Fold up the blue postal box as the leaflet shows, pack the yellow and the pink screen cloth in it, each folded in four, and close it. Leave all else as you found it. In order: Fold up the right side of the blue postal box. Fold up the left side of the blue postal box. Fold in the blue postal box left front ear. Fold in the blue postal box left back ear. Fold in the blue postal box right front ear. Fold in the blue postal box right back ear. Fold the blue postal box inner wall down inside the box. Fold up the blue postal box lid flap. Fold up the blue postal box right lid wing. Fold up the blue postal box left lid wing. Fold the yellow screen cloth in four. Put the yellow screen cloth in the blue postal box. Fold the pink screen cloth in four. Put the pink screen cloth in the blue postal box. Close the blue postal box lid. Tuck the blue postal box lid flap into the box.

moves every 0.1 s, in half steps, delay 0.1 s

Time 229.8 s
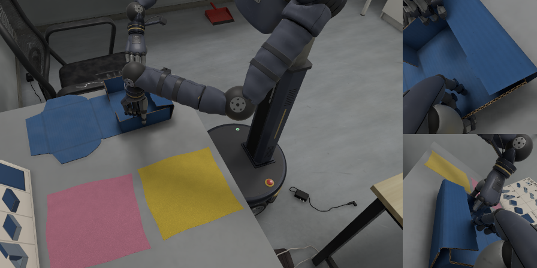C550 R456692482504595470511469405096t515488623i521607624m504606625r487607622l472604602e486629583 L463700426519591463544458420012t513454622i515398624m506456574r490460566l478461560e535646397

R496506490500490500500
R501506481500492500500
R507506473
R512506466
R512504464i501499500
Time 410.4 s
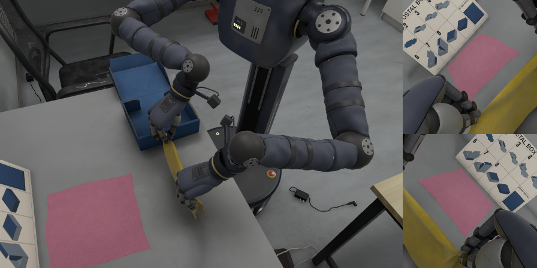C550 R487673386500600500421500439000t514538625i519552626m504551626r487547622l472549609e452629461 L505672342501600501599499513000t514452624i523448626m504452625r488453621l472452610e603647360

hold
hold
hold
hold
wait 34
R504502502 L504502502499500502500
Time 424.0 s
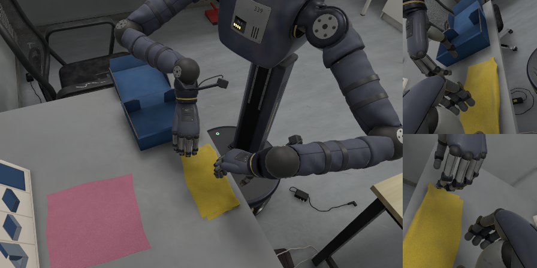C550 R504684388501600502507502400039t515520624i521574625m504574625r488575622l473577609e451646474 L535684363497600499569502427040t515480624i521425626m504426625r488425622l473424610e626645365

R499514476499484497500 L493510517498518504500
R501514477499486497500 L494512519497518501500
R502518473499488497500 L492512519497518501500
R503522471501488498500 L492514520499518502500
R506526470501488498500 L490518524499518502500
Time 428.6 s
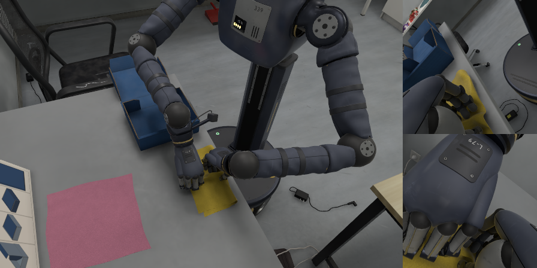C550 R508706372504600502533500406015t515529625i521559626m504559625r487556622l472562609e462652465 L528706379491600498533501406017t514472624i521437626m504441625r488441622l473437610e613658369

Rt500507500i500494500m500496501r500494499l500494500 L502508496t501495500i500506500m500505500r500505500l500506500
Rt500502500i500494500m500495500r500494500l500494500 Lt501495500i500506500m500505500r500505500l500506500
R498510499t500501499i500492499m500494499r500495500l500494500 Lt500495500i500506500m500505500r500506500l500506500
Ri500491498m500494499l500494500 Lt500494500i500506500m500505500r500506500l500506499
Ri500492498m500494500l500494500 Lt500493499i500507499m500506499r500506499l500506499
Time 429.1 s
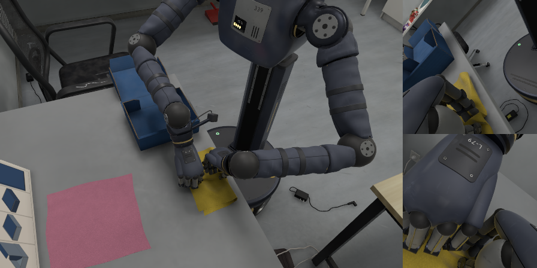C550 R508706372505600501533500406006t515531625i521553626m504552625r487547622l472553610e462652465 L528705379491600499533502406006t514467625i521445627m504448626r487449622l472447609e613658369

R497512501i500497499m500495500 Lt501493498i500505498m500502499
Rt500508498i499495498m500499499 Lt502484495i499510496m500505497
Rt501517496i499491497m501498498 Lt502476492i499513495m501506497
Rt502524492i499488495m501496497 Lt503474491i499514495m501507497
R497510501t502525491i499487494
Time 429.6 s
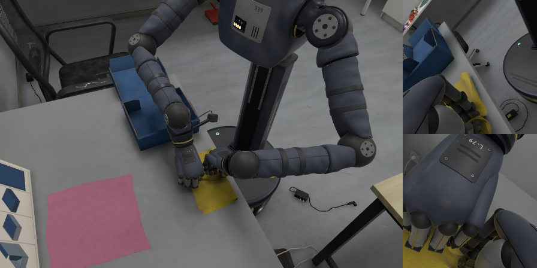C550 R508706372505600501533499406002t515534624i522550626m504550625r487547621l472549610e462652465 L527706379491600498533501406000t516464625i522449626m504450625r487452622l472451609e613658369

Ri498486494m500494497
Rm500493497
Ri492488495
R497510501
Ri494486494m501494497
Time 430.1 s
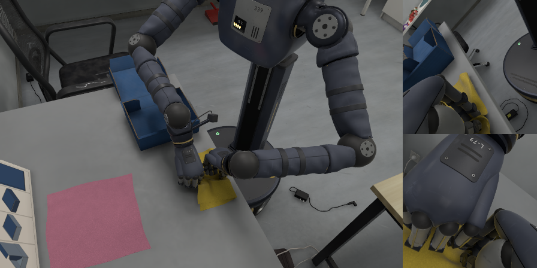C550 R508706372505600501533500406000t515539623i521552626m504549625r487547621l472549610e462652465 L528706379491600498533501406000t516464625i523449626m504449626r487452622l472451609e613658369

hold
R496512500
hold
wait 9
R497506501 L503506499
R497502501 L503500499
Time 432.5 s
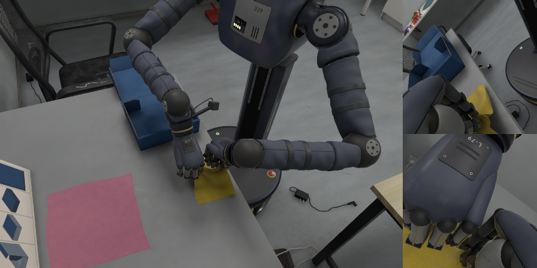C550 R508691372504600502533500406000t516539623i522551626m504550625r487547621l472549610e458646464 L528691379492600498533501406000t516462625i519447626m503450626r487453621l472451609e613653366

R497470501 L500470500
R497468501 L497468501
R497468501 L497470501
R496470500 L497470501
R496470500 L497470501
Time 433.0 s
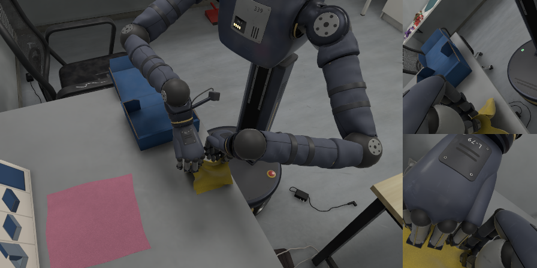C550 R507683372505600502533500406000t516539623i522551626m504550625r487547621l472549610e457643463 L527683379492600498533501406000t516462625i518447626m503450626r487453621l472451609e612651364

R496468500 L497470503
R495468502 L495470502
R495468502e490478498 L496468500
R495468502 L495470502
R495470502 L495470502
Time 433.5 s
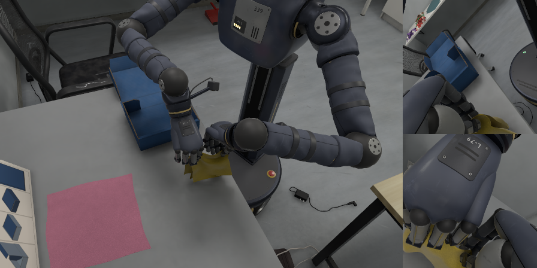C550 R506673372505600502533500406000t516539623i522551626m504550625r487547621l472549610e455638462 L526673379492600498533501406000t516462625i518447626m503450626r487453621l472451609e609649362

R495472502 L495472502
R495474502 L497476503
R496480500 L497484501
R498488499 L497490501
L500494500
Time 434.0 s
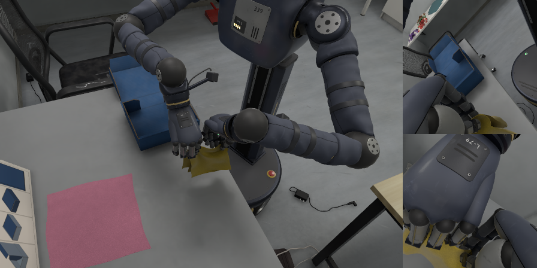C550 R505668372505600502533500406000t516539623i522551626m504550625r487547621l472549610e454635462 L525668380492600498533501406000t516462625i518447626m503450626r487453621l472451609e606647361

R500498500 L500498500
hold
hold
hold
hold
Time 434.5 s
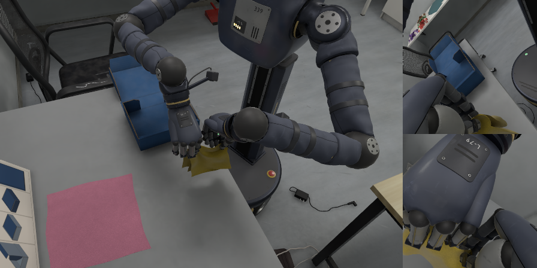C550 R505668372504600502533500406000t516539623i522551626m504550625r487547621l472549610e454635462 L525668380492600498533501406000t516462625i518447626m503450626r487453621l472451609e606647361

hold
hold
hold
hold
hold
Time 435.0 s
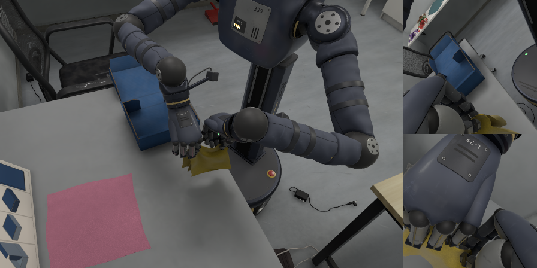C550 R505668372504600502533500406000t516539623i522551626m504550625r487547621l472549610e454635462 L525668380492600498533501406000t516462625i518447626m503450626r487453621l472451609e606647361

hold
hold
hold
hold
hold
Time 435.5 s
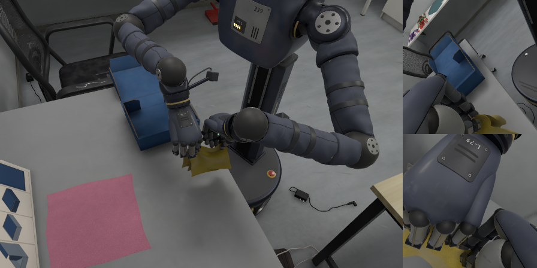C550 R505668372504600502533500406000t516539623i522551626m504550625r487547621l472549610e454635462 L525668380492600498533501406000t516462625i518447626m503450626r487453621l472451609e606647361

hold
hold
hold
R497500501
R495496507 L497498507
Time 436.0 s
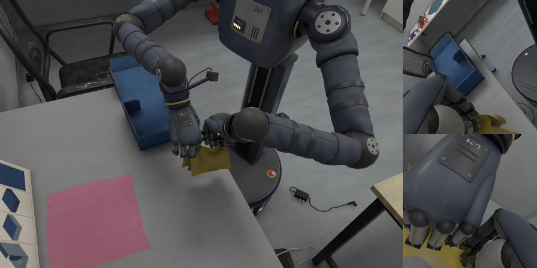C550 R504668372504600502533500406000t516539623i522551626m504550625r487547621l472549610e454635462 L525668380492600498533501406000t516462625i518447626m503450626r487453621l472451609e606647361

R492494514500498500500 L492494514
R484490524 L486488524500498500500
R476486533500498500500 L479486535
R473482541 L474484543500498500500
R471482544500498500500 L470484546
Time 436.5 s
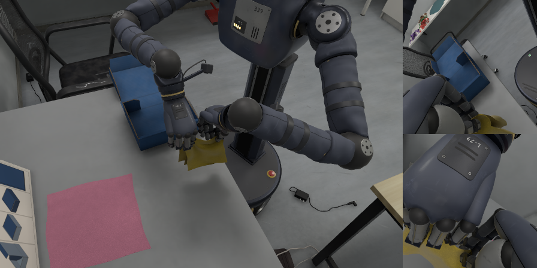C550 R500665380504600501535500406000t516539623i522551626m504550625r487547621l472549610e449634468 L520665387492600498534501406000t516462625i518447626m503450626r487453621l472451609e601648360

R469484546500496500500 L470484546500498500500
R469486546 L470486546500496500500
R469486546 L470486546
R469486546501498498500 L470488548502498501500
R469488546e476488549 L468488547
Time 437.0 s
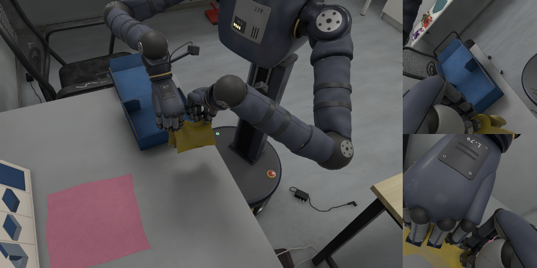C550 R491661392505600501536499407000t516539623i522551626m504550625r487547621l472549610e442634481 L512661400492600498536501407000t516462625i518447626m503450626r487453621l472451609e589649361

R466490547 L468488547
R466490547 L468490547
R468492547 L468492547
R469494546 L470496548
R469498546 L470498548
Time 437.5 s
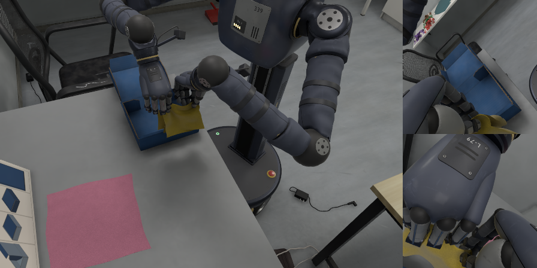C550 R483659405505600501537499407000t516539623i522551626m504550625r487547621l472549610e436632496 L503659413492600498536502407000t516462625i518447626m503450626r487453621l472451609e575650364

R468500547 L470498548
R468498547 L470500548
R470498548 L470500548
R470500548 L469500550
R472500549 L471500551
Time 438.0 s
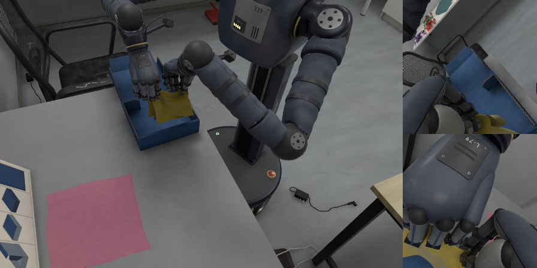C550 R474659419505600501537499407000t516539623i522551626m504550625r487547621l472549610e434631512 L494659427492600498536502407000t516462625i518447626m503450626r487453621l472451609e562650369

R473500552 L473500550
R473500552 L475500552
R475502552502500501500 L474502554
R476504555 L476506555
R475508552 L476508555
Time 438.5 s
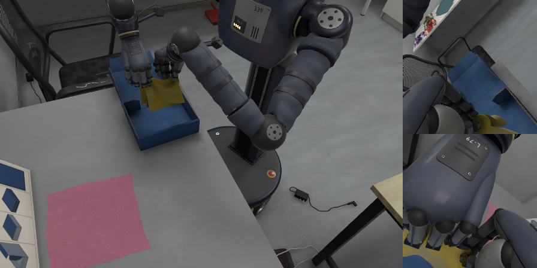C550 R467659433504600502537500407000t516539623i522551626m504550625r487547621l472549610e436629529 L487659441492600498536502407000t516462625i518447626m503450626r487453621l472451609e551650376

R479512547 L478510549
R481514542 L480516544
R485522533 L486526535
R488532525 L490532524
R491530516 L494528515
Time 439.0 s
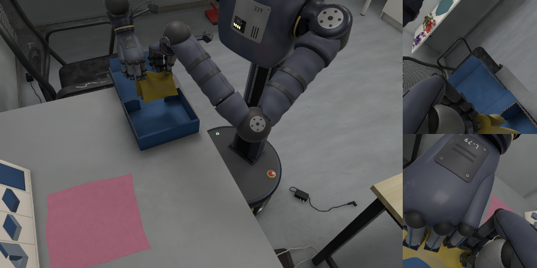C550 R462665444505600502537500407000t516539623i522551626m504550625r487547621l472549610e439626543 L482665453492600498536501407000t516462625i518447626m503450626r487453621l472451609e545652383

R494522509 L496522509
hold
R499502502
hold
hold
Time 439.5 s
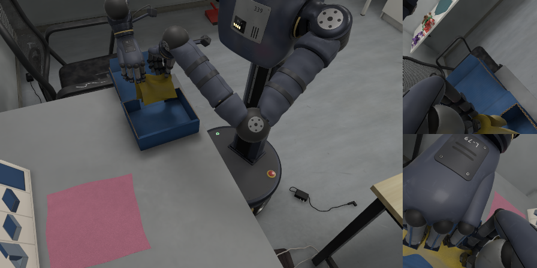C550 R461668445505600502537500407000t516539623i522551626m504550625r487547621l472549610e440627544 L481668454491600498536502407000t516462625i518447626m503450626r487453621l472451609e545653384

hold
hold
hold
hold
R501504498 L502506501
R501510498 L502512501
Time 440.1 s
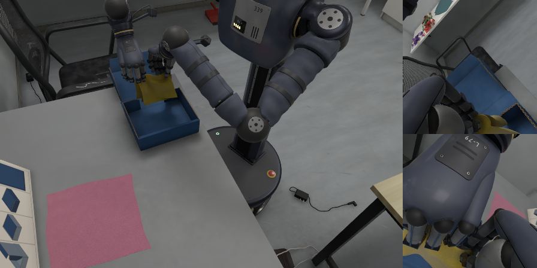C550 R461668445505600502537500407000t516539623i522551626m504550625r487547621l472549610e440627544 L481668454491600498536502407000t516462625i518447626m503450626r487453621l472451609e545654384

R500518500 L500518500
R500524500 L500524500
R500528500498500499500 L503530499499500497500
R502532496496500498500 L503532497496500498500
R504532491494500498500e500502500 L504532491494500498500
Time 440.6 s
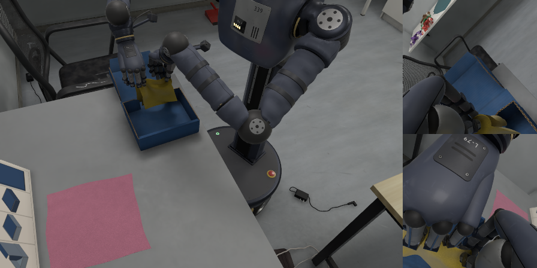C550 R461674445505600501537499407000t516539623i522551626m504550625r487547621l472549610e441629545 L481674454492600498536501407000t516462625i518447626m503450626r487453621l472451609e547656384

R506528485492500499500e501508498 L508530486493500497500
R507526483490500498500e502512494 L509528482491500496500
R509526482491500496500e502516494 L509524482491500496500
R508524480491500496500 L510524480491498496500
R509522478491500496500 L511524479491500496500
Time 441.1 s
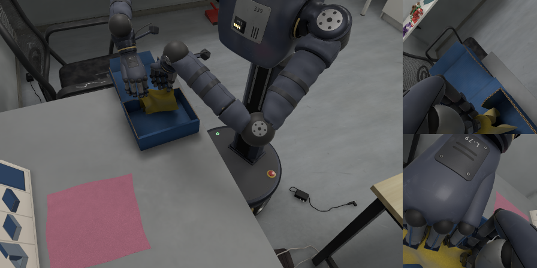C550 R464683440508599493537490407000t516539623i522551626m504550625r487547621l472549610e441632543 L484683448495599489537491407000t516462625i518447626m503450626r487453621l472451609e550657383

R511522479491500496500 L513524479491500496500
R511522479491500496500 L512522477491500496500
R511522479491500496500 L512522477491500496500
R509524478491500496500 L511522479491500496500
R509524478491500496500 L511522479491500494500
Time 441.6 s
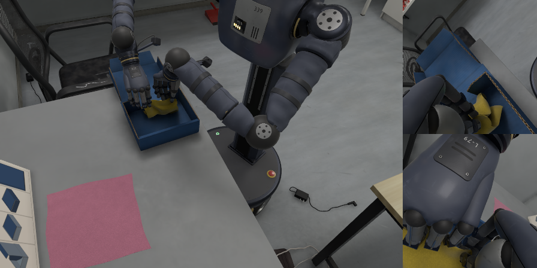C550 R466688434512598485536482409000t516539623i522551626m504550625r487547621l472549610e442638540 L486688442498598481536483408000t516462625i518447626m503450626r487453621l472451609e552657380

R511522479491500496500 L511524479491500494500
R511522479491500496500 L511524479491500496500
R509522478491500496500 L511522479491500496500
R509522478491500496500 L511522479491500496500
R511522479490500498500 L512522477491500496500
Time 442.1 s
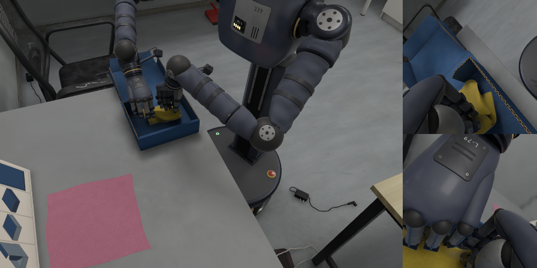C550 R469695427515596476535472411000t516539623i522551626m504550625r487547621l472549610e443644537 L489695436502596473535474410000t516462625i518447626m503450626r487453621l472451609e555657379

R512522477490500498500 L512522477491500496500
R510520476491500496500 L511522479493498497500
R508518480493500497500 L512520481493498497500
R509516484494500498500 L509516482494500498500
R505512487496500498500 L508512486496500498500
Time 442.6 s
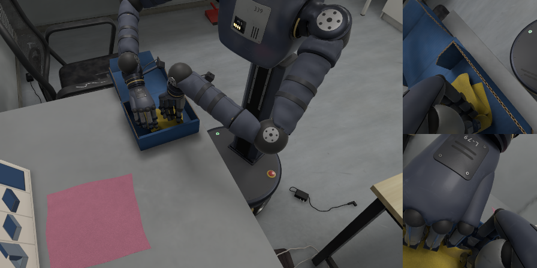C550 R472701421518593469534464413000t516539623i522551626m504550625r487547621l472549610e445650533 L492701430505594465534466413000t516462625i518447626m503450626r487453621l472451609e557657377

R504508491496500498500 L506508491496500498500
L503504497
hold
R500500500
hold
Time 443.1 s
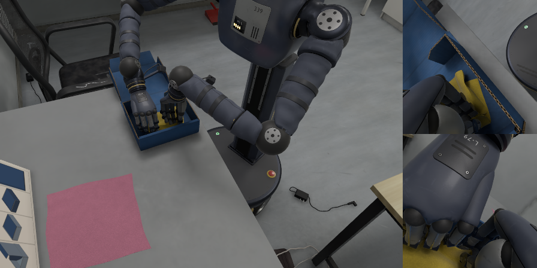C550 R473702419519592467534462414000t516539623i522551626m504550625r487547621l472549610e445652532 L493702428506593463534464413000t516462625i518447626m503450626r487453621l472451609e558657377

Rt502518493m500494497 Lt502477491m501507496
Rt501511496i498492496m500499498r500505501l499505500 Lt501485494i502509496m501502497r500495501l499496501
Rt500498500i499505500m500509500r499514501l499512501 Lt500499498i502496499m500491499r499486501l499490501
Rt499489502i499507499m500512500r499516500l500519501 Lt499510500i502488500m500486500r500484500l500484501
Rt499486502i499514500m500514501r501511499l501512500 Lt499512501i501486500m500486500r501490499
Ri500512499r501508500 Lt499511501i500490500r501492500l501494499
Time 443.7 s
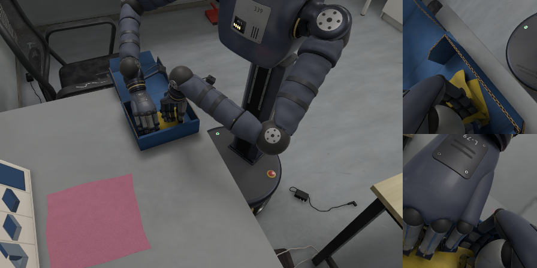C550 R473702419519593467534462414020t515529624i521563626m504564625r487563621l472566610e445652532 L493702428506593463534464413021t515471624i521435626m504435625r488437621l472435610e558657377

Rt500496500i500507500l501503499 Lt500504500i500497500m500497500l501496499
Ri500501500 Lr500497500
Rr500501500 Li500501500
Ll500499500
R500498500t500501500 L501498498
hold
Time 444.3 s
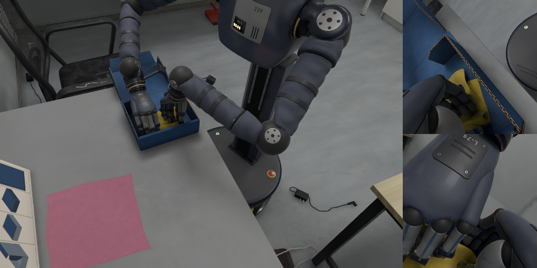C550 R473702419519593467534462414024t515527624i521566625m504566626r488567622l473569609e445651532 L493702428506593464534464413025t515473624i521434626m504434625r488433621l472431609e558657376

R500496500 L500496500
R500496500
R500496500 L500494500
R500494500502500501500 L500494500502500501500
R500492500504500502500 L500492500504500502500
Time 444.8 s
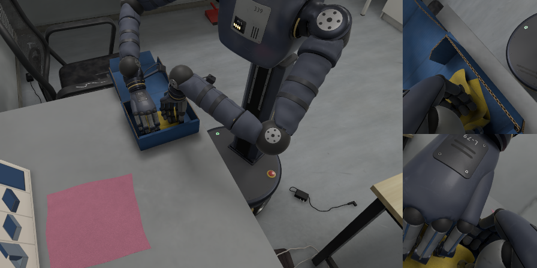C550 R473701419519593468534463414024t515528624i521566625m504566626r488567622l473569609e445651532 L493701428506593464534464413025t515473624i521434626m504434625r488433621l472431609e558657376

R502490501506500502500 L500488500506500502500
R502484501506500502500 L500482500507500503500
R501474498509500504500 L501472498511500505500
R501466498513500505500 L502460496515500506500
R504458495515500506500 L503450493519500508500
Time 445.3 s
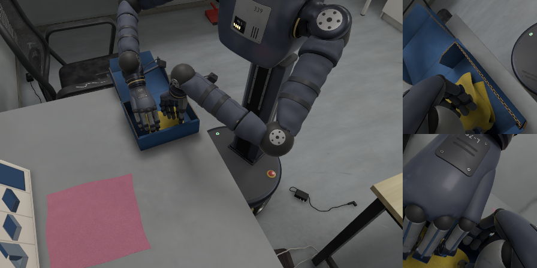C550 R473695420516596475535471411024t515528624i521566625m504566626r488567622l472569609e443648530 L493694428502596473535474410025t515473624i521434626m504434625r488433621l472431609e561656374

R506454491517500507500 L505446487520500508500
R508452486519500508500 L508450480520498508500
R508456481517500507500e483478452 L511458474519496508500
R509464482515504506500 L514468465516494504500
R509474484510508506500 L518476456510490502500
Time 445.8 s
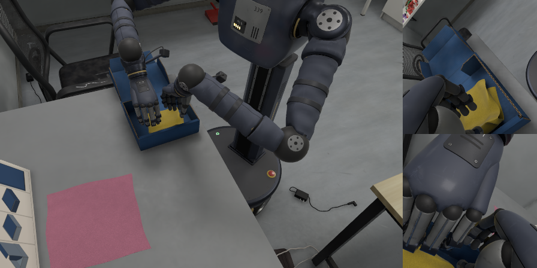C550 R475683416508599491534489407024t515528624i521566625m504566626r488567622l472569609e439643519 L496681421496600491540494408025t515473624i521434626m504434625r488433621l472431609e570654368

R505480487507514505500 L520482445508488501500
R503482488506518502500 L523484438508488501500
R503484488504518502500 L522488435508488501500
R503484486503518503500 L518490438509486499500
R500486485505518504500 L514492445505484498500
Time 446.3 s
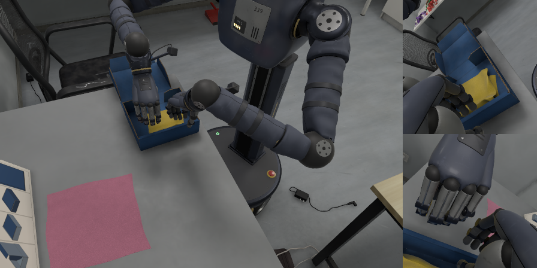C550 R475679413505600494520493402024t515528624i521566625m504566626r488567622l473569609e438642513 L501678406495600498550501413025t515473624i521434626m504434625r488433621l472431609e584652363

R499488487503518503500 L509494452503480497500
R498490488503518503500 L504494454502478496500
R499490487504518502500 L500494452502478496500
R497492486504518502500 L495496453501478498500
R494494487505518504500 L492498456501478498500
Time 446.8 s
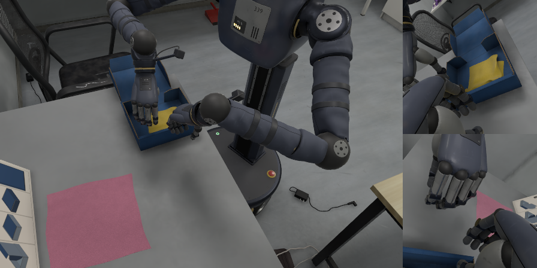C550 R474676409502600497503497400024t515528624i521566625m504566626r488567622l473569609e438643507 L502676393498600500566501425025t515473624i521434626m504434625r488433621l472431609e591650361

R494496489505516504500 L488498461501478498500
R496498490503514503500 L488498465501482498500
R496500494502512501500 L491498475501488498500
R497500497502508501500 L493500484501492498500
L496500494
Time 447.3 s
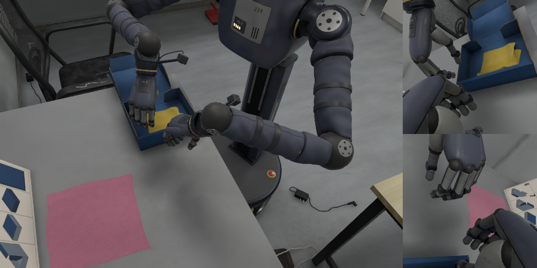C550 R473676407500600500491500400024t515528624i521566625m504566626r488567622l472569609e439643502 L499676385500600501577500436025t515473624i521434626m504434625r488433621l472431609e591649361

L498500499500498500500
hold
hold
R500500496500504500500t500496500i500504500m500504500r500504500l500504500 L501500492500498500500t500504500i500496500m500496500r500496500l500496500
R499500491500508500500t500495500i500505500m500505500r500505500l500505500 L502500479500494500500i500495500m500495500r500495500l500495500
R500500485500512500500 L502500464498488499500t500504500
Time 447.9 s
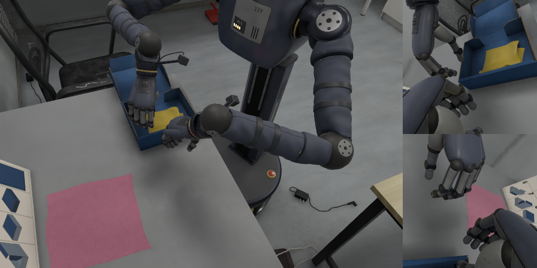C550 R473676406499600500488500401030t515525624i521569625m504570626r488570622l472572609e439643500 L499676382500600501578500438031t515476624i521431626m504430625r488430621l472428609e592648360

R498502478500516500500 L502502453498484499500
R495504474500520500500t500499500 L499504444500480500500
R494504472500522500500 L497506438500478500500
R494506472502522501500 L495506438499478497500
R495506470502522501500 L492506441499478497500e502488494
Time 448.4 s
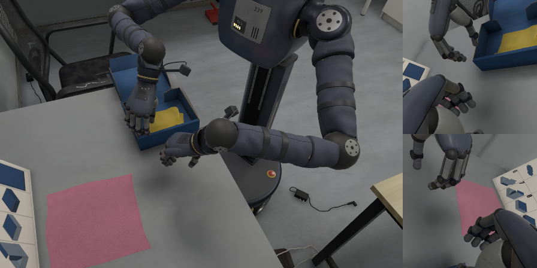C550 R471677398500600501467501406034t515523624i521571625m504571626r488572622l472573609e442645492 L498677365502600501590499456034t515478624i521429626m504429625r488428621l472427609e594647360

R492508471500524500500 L489508442500478500500
R490510470500524500500 L488510443498478499500
R490510470500524500500 L484510448498478499500
R490510470500522500500 L482512449498478499500
R490512470500522500500 L480514449498478499500
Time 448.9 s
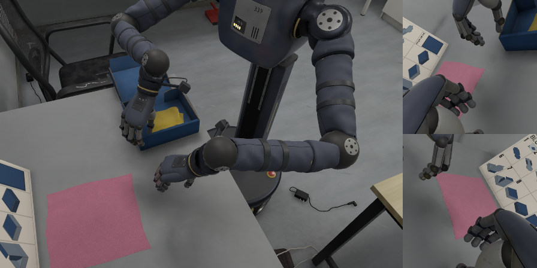C550 R469679391501600502449502414034t515523624i521571625m504571626r488572622l472573609e447647483 L495680352502600500596498474034t515478624i521429626m504429625r488428621l472427609e592646359

R489516468500524500500 L475516449498478499500
R488520467503524499500e519500464 L472520448499478497500
R486524466503522499500e519498464 L470526447499480497500
R484528465500522500500 L468530450498478499500
R483532467500524500500 L467532454498478499500
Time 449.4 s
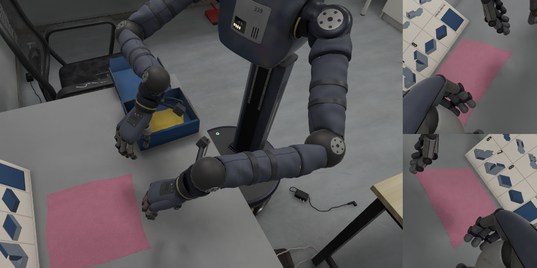C550 R465685381502600503431503428034t515522624i521571625m504571626r488572622l472573609e452648473 L487686337504600501600496494034t515478624i521429626m504429625r488428621l472427609e582646360

R484534470501524498500 L467534459498478499500
R485538474501522498500 L469536464498480499500
R485542479500518500500 L473538472498482499500
R487544484500516500500 L476542479498486499500
R489544489500512500500 L480544485498490499500
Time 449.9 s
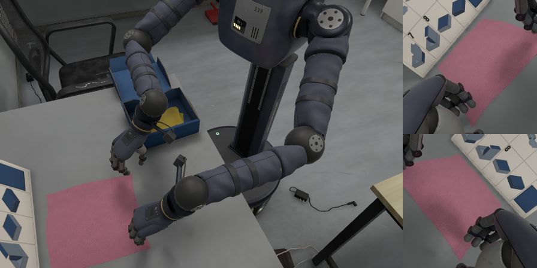C550 R461696375504600503418505443034t515522624i521571625m504571626r488572622l472573609e459651466 L479697328505600501599495512034t515478624i521429626m504429625r488428621l472427609e571647363

R490544492499506502500 L485544490500492500500
R491536494499504502500 L490534494
R496524498 L493524497
R498512499500502500500 L496510498497498501500
hold
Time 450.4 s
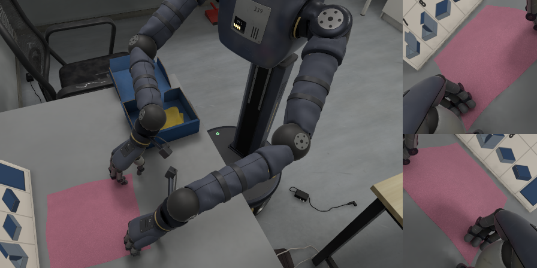C550 R459705373504600504416505446034t515522624i521571625m504571626r488572622l472573609e462654465 L476705326505600501599495516034t515478624i521429626m504429625r488428621l472427609e566648366

L500500500500500500500
hold
L500498500
L500498500
R501500503 L500500500
R501502503 L500502500
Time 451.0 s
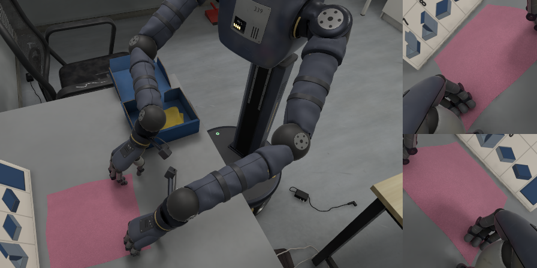C550 R459705373504600503416505446034t515522624i521571625m504571626r488572622l472573609e462654465 L476705326505600502599495516034t515478624i521429626m504429625r488428621l472427609e566648366

R500506500
R500506500 L500504500
R500504500
R500504500 L502504501
R500506500
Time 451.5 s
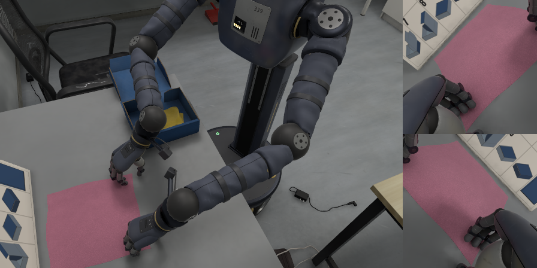C550 R459706373504600503416505446033t515522624i521571625m504571625r488572622l472573609e463654465 L476705326505600501599495516034t515478624i521429626m504429625r488428621l472427609e566648366

L502506501
hold
Ri500501500m500501500
Li500499500m501500500
hold
Lm501499500
Li500499500m500499500
R502506501
R505506504 L506506502
R510506506 L511506505
